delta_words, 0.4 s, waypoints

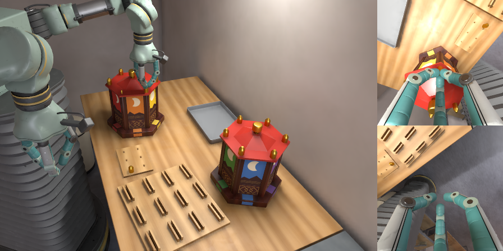R -259 432 433, 0 100 0, -63 0 -77, 17, tips 0 -17 146, 14 8 147, -14 9 146. L -129 493 901, 1 100 -1, -15 0 -99, 3, tips 0 8 147, 8 -5 147, -9 -5 147. Base. Camera 713, 2 60 80, 100 -4 0

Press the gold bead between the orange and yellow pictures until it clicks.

R right 0 tipaway 0 open 1t500500500i500500500m500500500 L down 15 tipaway 1 tipleft 1 close 3t500494497i492505496m508505495 B500500500
